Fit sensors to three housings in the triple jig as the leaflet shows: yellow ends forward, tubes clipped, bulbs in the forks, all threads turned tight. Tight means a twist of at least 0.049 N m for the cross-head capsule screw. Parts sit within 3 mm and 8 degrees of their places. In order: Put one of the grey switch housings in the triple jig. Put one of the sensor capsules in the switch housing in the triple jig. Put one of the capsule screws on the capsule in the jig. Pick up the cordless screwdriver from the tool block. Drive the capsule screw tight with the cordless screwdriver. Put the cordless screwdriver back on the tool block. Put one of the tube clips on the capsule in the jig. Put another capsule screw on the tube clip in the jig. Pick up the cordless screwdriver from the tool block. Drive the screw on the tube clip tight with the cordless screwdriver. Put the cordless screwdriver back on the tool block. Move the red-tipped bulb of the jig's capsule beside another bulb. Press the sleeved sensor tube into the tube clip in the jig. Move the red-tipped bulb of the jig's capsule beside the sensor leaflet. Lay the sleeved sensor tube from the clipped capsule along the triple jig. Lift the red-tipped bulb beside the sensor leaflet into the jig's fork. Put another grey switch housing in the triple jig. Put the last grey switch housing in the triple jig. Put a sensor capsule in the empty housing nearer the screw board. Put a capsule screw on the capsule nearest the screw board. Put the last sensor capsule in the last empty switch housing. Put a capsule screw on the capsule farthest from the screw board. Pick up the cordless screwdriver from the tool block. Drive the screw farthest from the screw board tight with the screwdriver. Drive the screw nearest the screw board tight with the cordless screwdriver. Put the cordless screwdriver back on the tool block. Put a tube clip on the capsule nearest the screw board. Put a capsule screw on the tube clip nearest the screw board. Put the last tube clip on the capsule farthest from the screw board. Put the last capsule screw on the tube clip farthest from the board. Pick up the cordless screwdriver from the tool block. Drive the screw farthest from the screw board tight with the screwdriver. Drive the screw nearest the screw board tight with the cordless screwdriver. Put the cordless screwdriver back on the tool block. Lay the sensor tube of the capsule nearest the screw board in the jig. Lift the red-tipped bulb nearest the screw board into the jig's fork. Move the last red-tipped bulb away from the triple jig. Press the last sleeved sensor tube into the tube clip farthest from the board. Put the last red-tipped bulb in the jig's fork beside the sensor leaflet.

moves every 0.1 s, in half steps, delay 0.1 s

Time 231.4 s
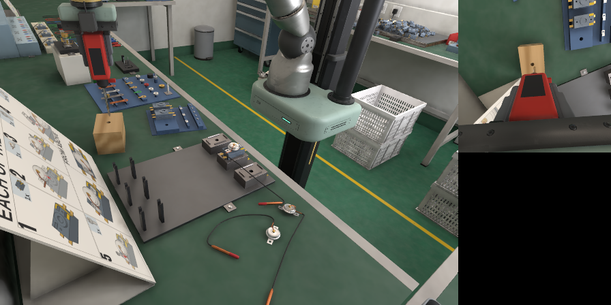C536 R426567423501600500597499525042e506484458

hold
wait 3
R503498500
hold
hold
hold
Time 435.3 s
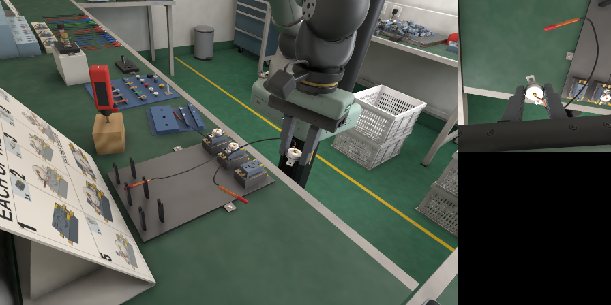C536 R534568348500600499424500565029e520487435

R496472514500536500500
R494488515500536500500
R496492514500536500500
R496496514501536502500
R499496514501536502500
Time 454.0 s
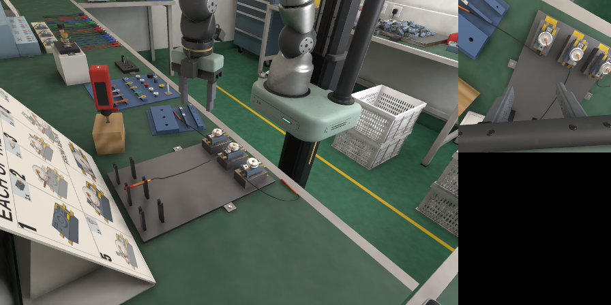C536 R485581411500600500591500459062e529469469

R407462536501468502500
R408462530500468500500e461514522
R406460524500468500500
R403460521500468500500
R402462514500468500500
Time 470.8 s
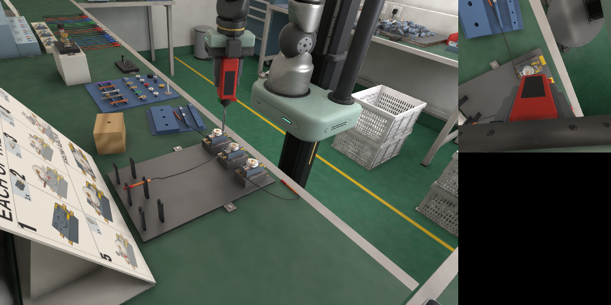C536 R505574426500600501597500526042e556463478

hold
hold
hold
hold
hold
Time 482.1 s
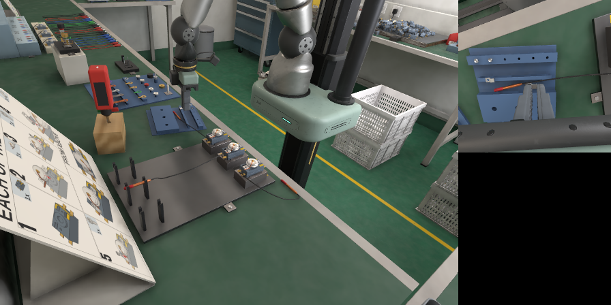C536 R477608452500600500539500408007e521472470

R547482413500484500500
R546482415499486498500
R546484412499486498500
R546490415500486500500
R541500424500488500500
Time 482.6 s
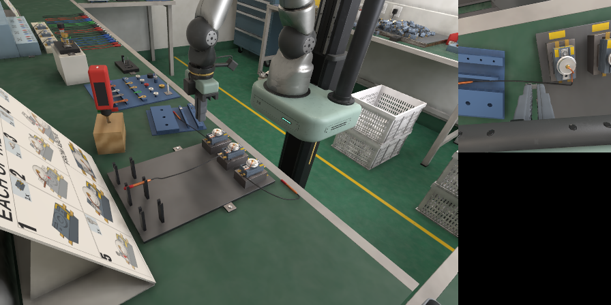C536 R490603428500600500552500414007e529471462

R526518453500492500500e487512475
R510530481
R502522496499498498500
R502508499
hold
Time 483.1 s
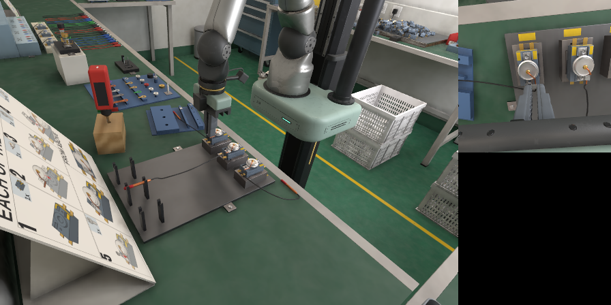C536 R497607416500600501557500418007e527473456

hold
R500506500500502500500
R502512499
R503512500
R503506503
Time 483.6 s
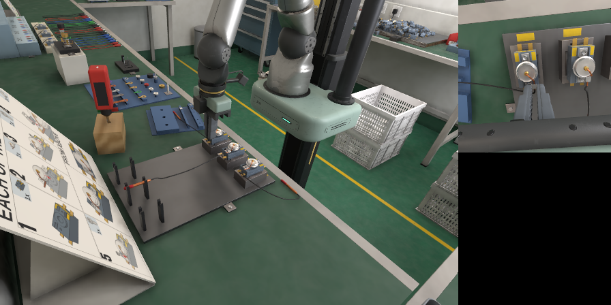C536 R497609416500600500557500418007e526474455

hold
hold
R500500500500500500506
hold
hold
hold
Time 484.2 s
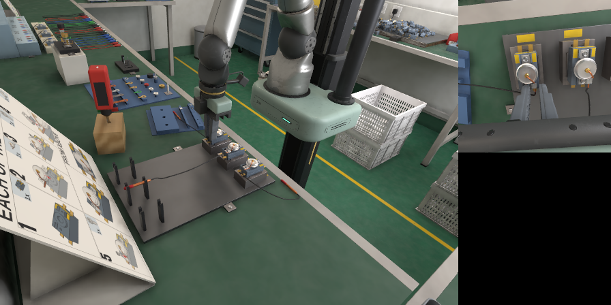C536 R497609417500600500557500418013e526474455

R500498500
R500482500
R499468506
R492470530500504500500
R479480559500508500500
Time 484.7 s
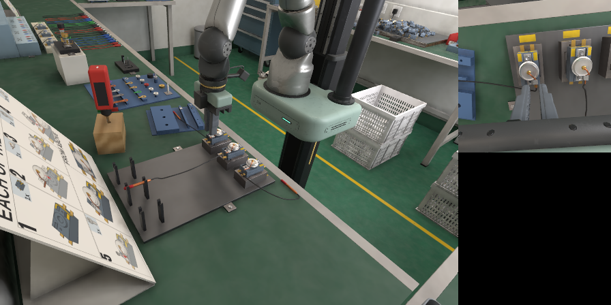C536 R497605418500600500556500417013e528472457

R473494580500510500500
R471504590500512500500
R469510594500512500500
R469510594500512500503
R469510594500514500500
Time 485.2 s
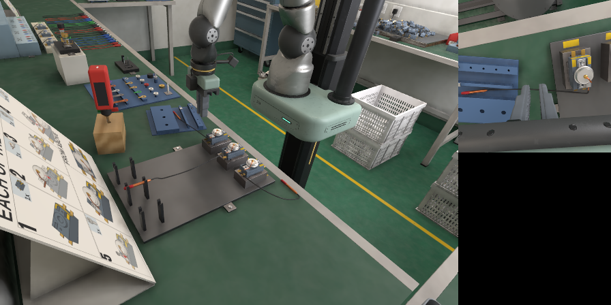C536 R489605441500600500547500412013e528469467

R468510592501512502500
R469512594501512502500
R470514592500512500500
R471522584500510500500
R475534570502510499500
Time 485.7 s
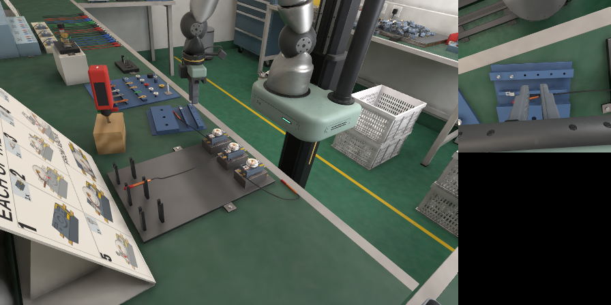C536 R480608467500600499537499407016e523470477

R486540543
R494536515501502502500
R500522503
R500508500
hold
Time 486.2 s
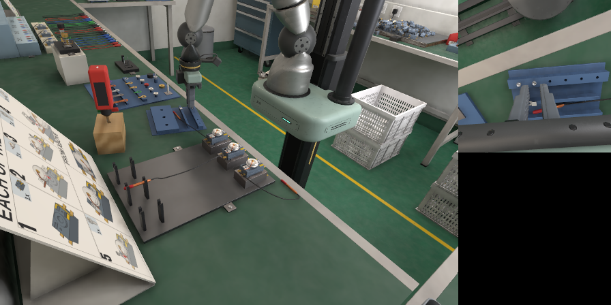C536 R477617475500600500533500406016e513475480

hold
R500510500
R500520500
R497516500
R498506501
R500502500
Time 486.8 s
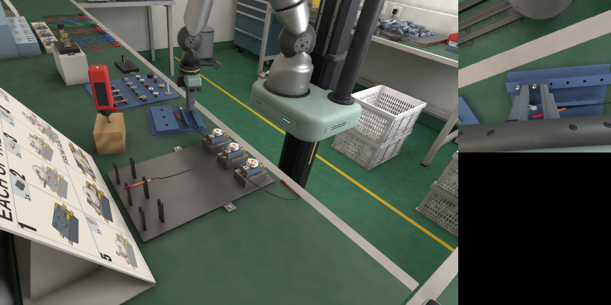C536 R477619474500600500533500406016e510477479

hold
R500500500500500500494
hold
R500500500500500500497
hold
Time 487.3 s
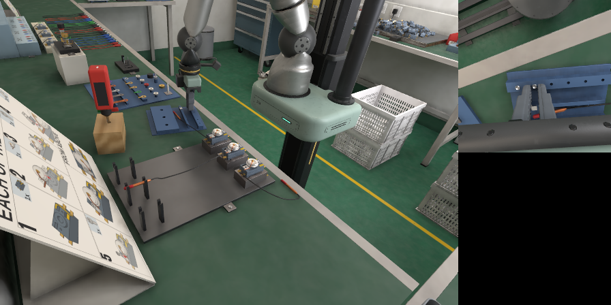C536 R477620475500600500533500406010e510477479

R500502500500500500497
hold
hold
hold
R500486500
R502468499
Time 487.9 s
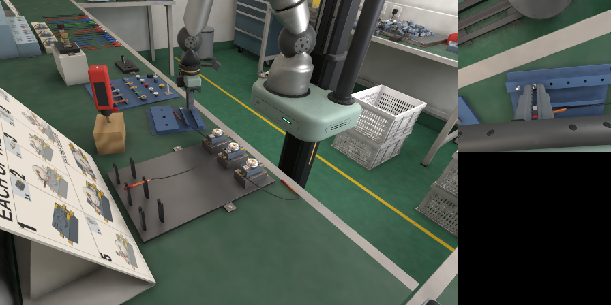C536 R477619475500600500533500406006e510477479

R505448488500498500500
R508440472500496500500
R518454443500492500500
R527474417500488500500
R531484403500488500500
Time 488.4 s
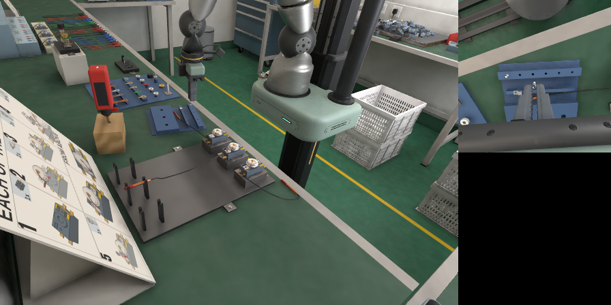C536 R480607465500600500537500407006e523470478

R533486405500488500500
R531486406499486498500
R530484405499486498500
R531484403500488500500
R531486403500488500500
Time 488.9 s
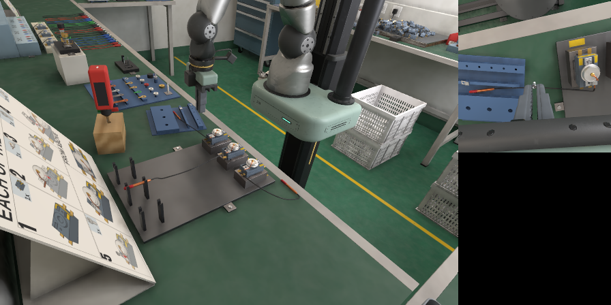C536 R489602439500600500549500413006e530469469

R530492408500486500500
R527502417500488500500
R518518446499492498500
R505532478
R502524496
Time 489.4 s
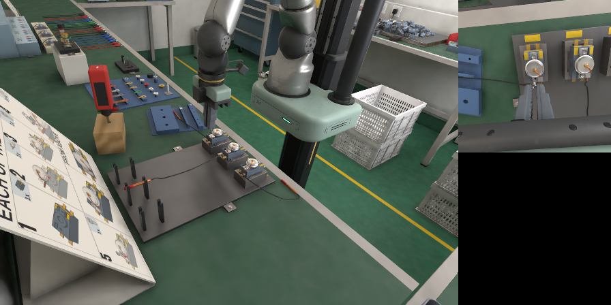C536 R496604418500600501557500418006e530471459

hold
hold
R498500501
hold
hold
R500506500
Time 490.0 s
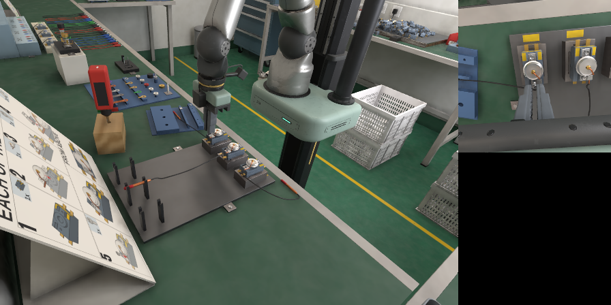C536 R496606418500600500557500418006e528472458

R500512500
R500514500
R500512500
R500508500
hold
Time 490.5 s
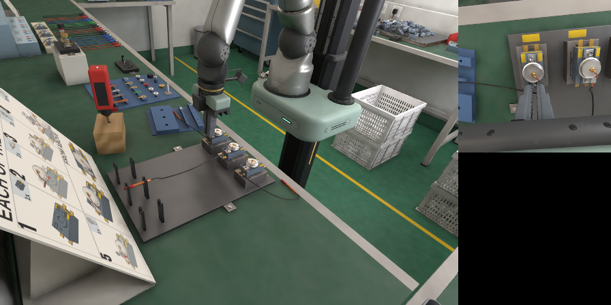C536 R496609418500600500557500418006e526473456

hold
R500500500500500500509
hold
hold
hold
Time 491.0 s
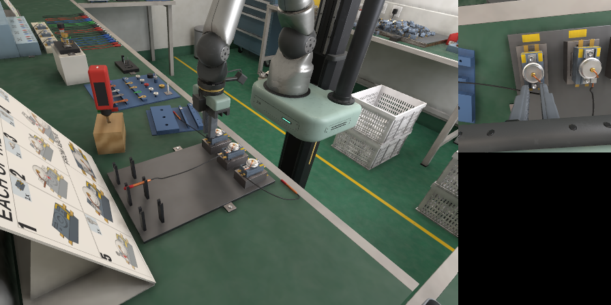C536 R496609418500600500557500418015e526473456

R500492500
R500476500
R493468516500502500500
R479474541500506500500
R467488564500510500500
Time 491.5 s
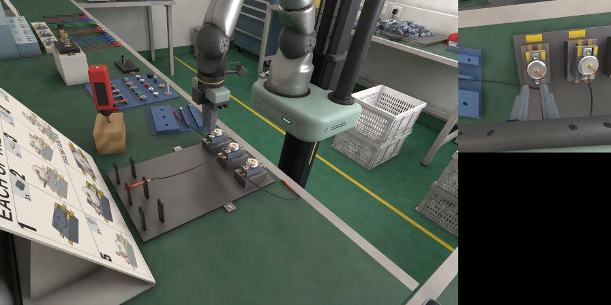C536 R495604421500600500556500417015e529471459

R460504577500510500500
R457512583500512500500
R456516584500512500500
R456516584500512500500
R457514586500512500500
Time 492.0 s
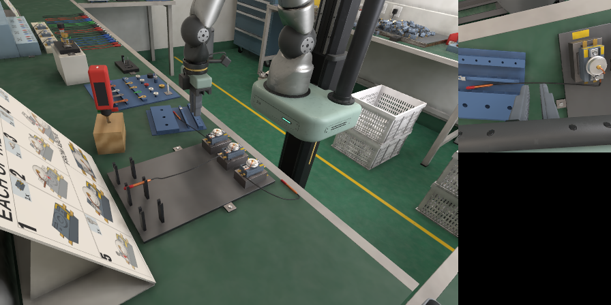C536 R483605443500600500547500412015e526471467

R457514586501512502500
R456514584501512502500
R457518583500512500500
R460522580500512500500
R469528560501510502500
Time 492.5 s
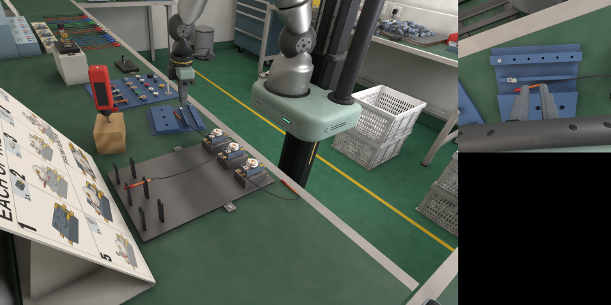C536 R471610466500600500536499407015e517473476

R485532528
R495528509
R500514503500500500500
R500502500
hold
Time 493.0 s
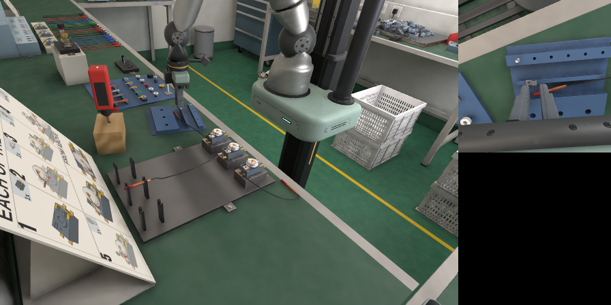C536 R468616472500600500533500406015e509477479

hold
R500508500
R500514500
R498516501
R500512500
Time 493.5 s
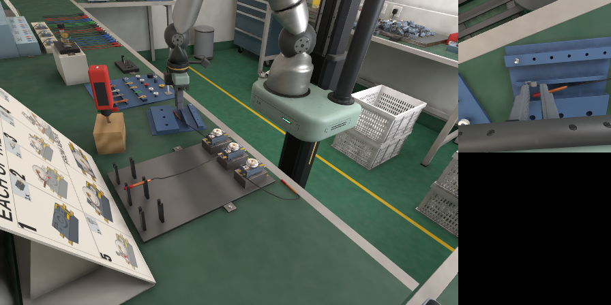C536 R468618472500600500533500406015e508478478

R500508500
R500504500
hold
R500502500
hold
R500500500
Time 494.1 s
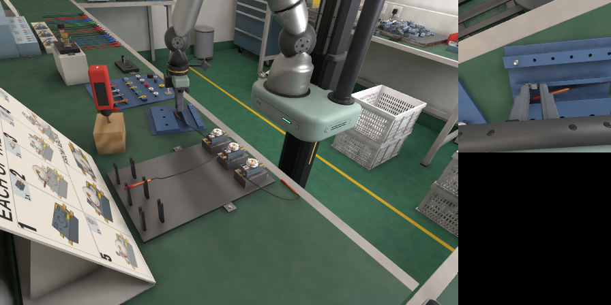C536 R468620472500600500533500406015e506479478

R500500500500500500495
hold
R500500500500500500497
hold
hold
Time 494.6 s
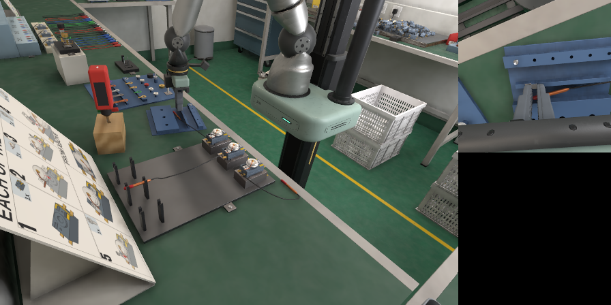C536 R468620472500600500533500406007e506479478

hold
R500500500500500500497
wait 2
R500478500
R503452497
R510430484500498500500
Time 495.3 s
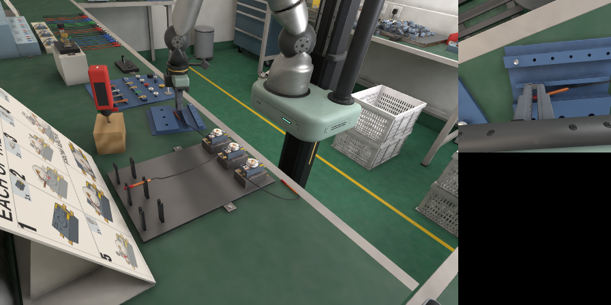C536 R468619472500600500533500406007e508478478

R519426466500496500500
R534450438500494500500
R549480415500492500500
R554496405502492499500
R554498405500492500500
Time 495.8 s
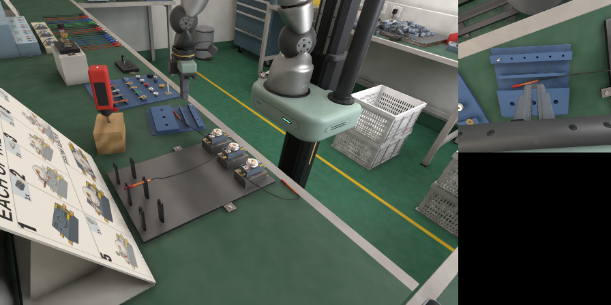C536 R475604459499600500537500407007e524470475

R553498404499492498500
R554496405499492498500
R553496404500492500500
R554498405500492500500e511502470
R554498405499492498500
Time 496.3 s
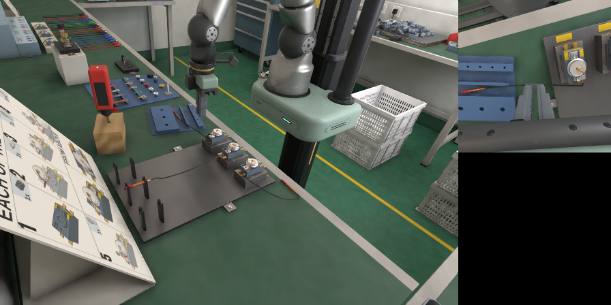C536 R490603433500600500544501410007e530469465

R554496405499492498500
R554498403500492500500
R554498405498492501500
R554498405497492500500
R554498405499492498500
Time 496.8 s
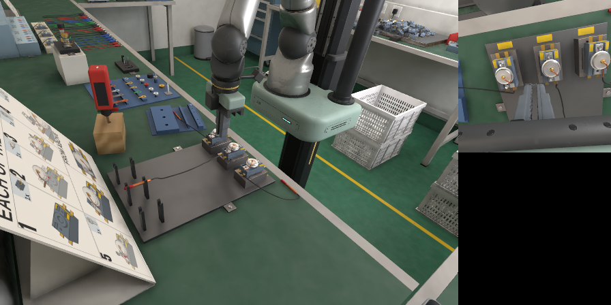C536 R506602406499600500551501414007e533471454

R552502407500492500500
R547508416500492500500
R530524446
R512536477
R503526495
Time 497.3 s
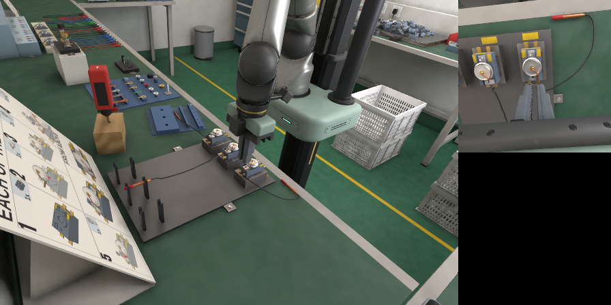C536 R518603385500600500557500418007e535477441

hold
hold
hold
R500504500
R501508502500504500500
